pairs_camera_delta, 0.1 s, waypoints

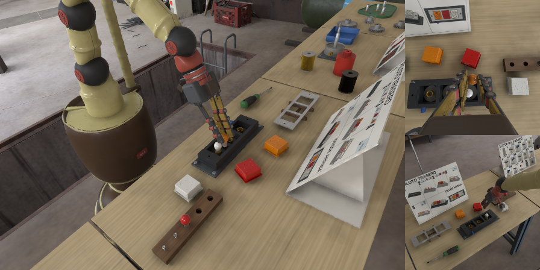R 60 -4 774, 42 84 34, -63 54 -56, 22. Base. Camera 628, -8 -76 -65

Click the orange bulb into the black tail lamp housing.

position x=+24 y=-36 z=+38 rotation rx=+0.7 ry=-0.1 rz=+0.1 grip=-6 | base forward=+0 left=+1 turn_left=+0.0
